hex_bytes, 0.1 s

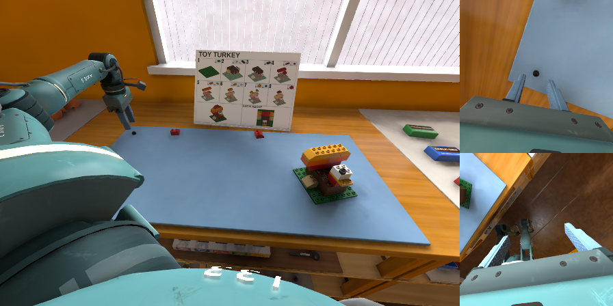R 454 116 -20, 0 100 0, 79 0 -61, 110. L -388 354 582, -1 100 -1, 12 0 -99, 43. Base. Head 38 41. Camera 416, 0 66 75, 100 0 0

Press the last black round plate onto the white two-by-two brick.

8008008008008008000008008008008008008009B3800800800800800
